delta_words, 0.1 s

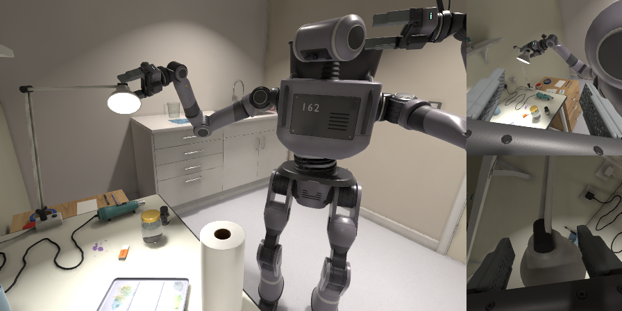R -350 66 807, -68 28 -67, -26 77 59, 79. L 370 -104 712, -94 7 33, 33 41 85, 94. Camera 566, 1 33 94, 100 -3 0

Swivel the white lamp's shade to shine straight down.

R left 9 down 3 near 9 tipaway 0 close 3 L right 0
